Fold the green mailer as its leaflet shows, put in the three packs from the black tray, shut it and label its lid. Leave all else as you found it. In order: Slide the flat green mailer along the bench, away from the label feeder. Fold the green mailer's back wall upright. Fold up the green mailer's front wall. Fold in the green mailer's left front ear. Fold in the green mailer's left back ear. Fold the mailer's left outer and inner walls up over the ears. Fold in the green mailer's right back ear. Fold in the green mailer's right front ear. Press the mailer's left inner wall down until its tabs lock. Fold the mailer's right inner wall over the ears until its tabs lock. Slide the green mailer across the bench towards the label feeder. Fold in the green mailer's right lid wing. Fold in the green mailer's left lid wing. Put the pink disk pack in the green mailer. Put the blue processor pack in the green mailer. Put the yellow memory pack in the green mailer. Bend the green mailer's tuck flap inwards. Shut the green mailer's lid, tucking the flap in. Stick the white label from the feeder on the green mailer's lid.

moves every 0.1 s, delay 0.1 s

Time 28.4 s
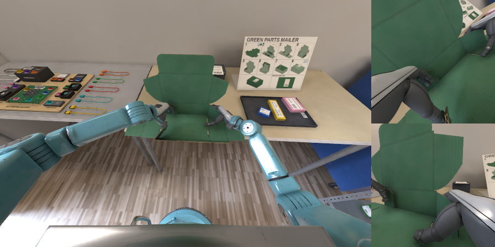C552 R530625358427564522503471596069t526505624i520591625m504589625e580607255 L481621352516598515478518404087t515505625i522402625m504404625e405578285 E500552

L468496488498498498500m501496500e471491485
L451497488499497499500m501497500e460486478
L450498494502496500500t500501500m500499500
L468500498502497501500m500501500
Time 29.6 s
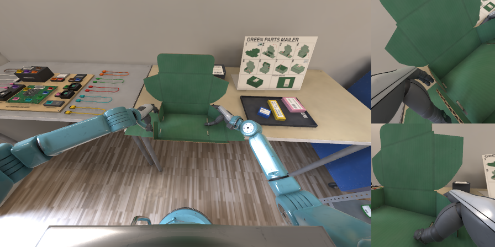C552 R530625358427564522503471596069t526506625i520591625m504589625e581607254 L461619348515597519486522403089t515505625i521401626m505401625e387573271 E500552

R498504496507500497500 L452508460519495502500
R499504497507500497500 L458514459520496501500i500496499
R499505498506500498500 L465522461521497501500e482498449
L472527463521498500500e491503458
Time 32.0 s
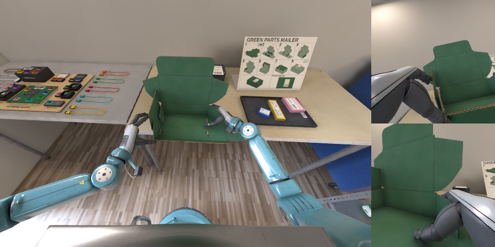C552 R530624358427563527503463593069t527506624i520591625m504589625e581607253 L467607329553554566518569429096t515513623i521394624m504394626e384586248 E500552

L518495525493515513500
L516498519488518517500t500498501
L516501514484519519500i501500500e494455548
L513505510481516519500t501496501e500449550
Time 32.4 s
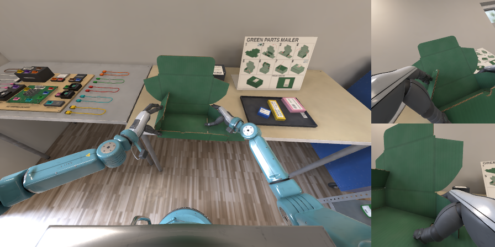C552 R530624358427563528503463593069t527506624i519592625m504589625e581607253 L474606338552572546488560421096t515515622i521394624m504394626e383574265 E500552

L509509509478512518500t501496501
L505511508476507517500
L502512506477504516500t500497501m501500500
L500509503485501511500m501501500
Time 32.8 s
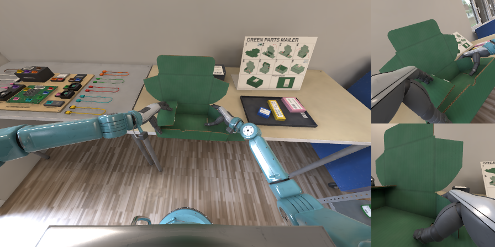C552 R530624358427563528503463593069t527506624i519592625m504589625e581607253 L478609340537592514464528411096t516512623i521395625m504393625e387554283 E500552

hold
hold
Lm499503501
hold
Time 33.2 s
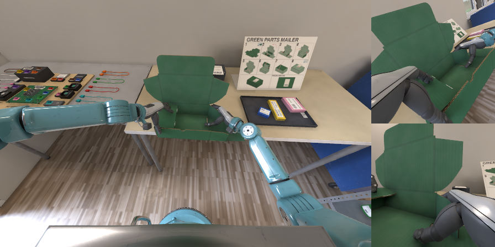C552 R530624358427563528503463593069t527506624i519592625m504589625e581607253 L478610340531595506462518409096t516511623i521395625m505392625e389552285 E500552

Lt499499500m499504501
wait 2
Lm499505501
Lt499499500
Lm499505501
Lt499498500
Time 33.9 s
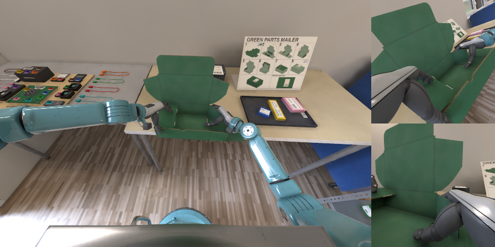C552 R530624358427563528503463593069t527506624i519592625m504589625e581607253 L478610340531595506462518409096t516511623i521395625m504392625e389552285 E500552

Lm499506501
Lt499497500
hold
hold
Lt499497501
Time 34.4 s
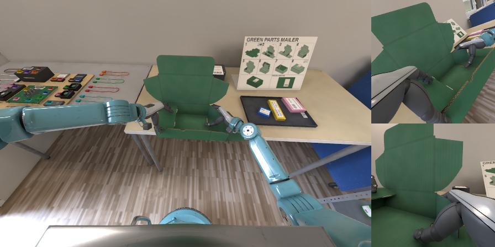C552 R530624358427563528503463593069t527506624i519592625m504589625e581607253 L478610340531595506462518409096t515509623i521395625m504393625e389552285 E500552

hold
L498503500498501501500
L497502496495504503500m499506501
L495500492492509507500t500498500
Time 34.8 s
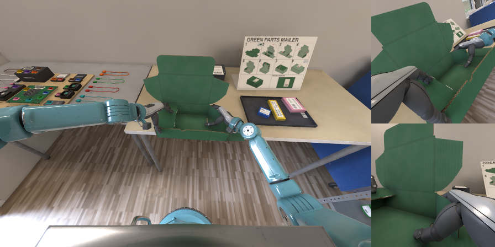C552 R530624358427563528503463593069t527506624i519592625m504589625e581607253 L477610339529596503459515410096t515508623i521395625m504394625e389550285 E500552

L491500494492519511500t500499500
L489500500494526513500
L489501505498529511500t500504500m500504501
L489503508502530507500t499499502i500502501m500505501
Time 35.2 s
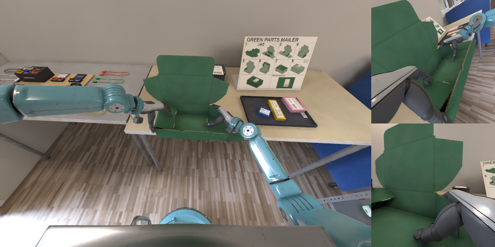C552 R530624358427563528503463593069t527506624i519592625m504589625e581607253 L472610338512599489430501428096t515508623i522395625m504395626e392539289 E500552

L491506511505530504500t500496501i500508501m500507500
L494508513506531502500t500498501i500512501m500511500
L498509513506530501500t500501500i500511500m500511500
L500510513505529500500i500510500m500512500
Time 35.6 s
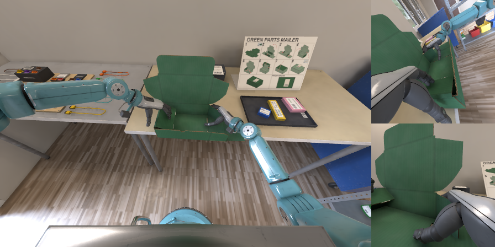C552 R530624358427563528503463593069t527506624i519592625m504589625e581607253 L470612344505600495406503466085t515507625i521408626m504405625e396545292 E500552

L501509511505526500500i500510500m500499500
L502509509504521501500i500510500
L503509506503515501500t500499501i500498500m500501500
L503510504501510501500t500493502i499500500m500506500
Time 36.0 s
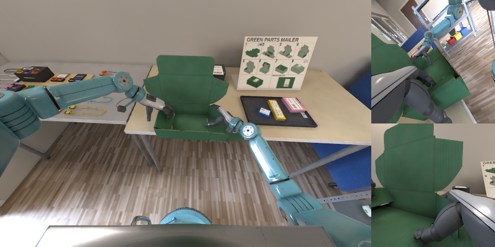C552 R530624358427563528503463593069t527506624i519592625m504589625e581607253 L471615348504600500400504497082t515508624i522416626m504405625e403552295 E500552

L502510502500506501500
L502510501500504501500
L502509503500502503500t500497501m500502500
L502507505500500505500i500502500
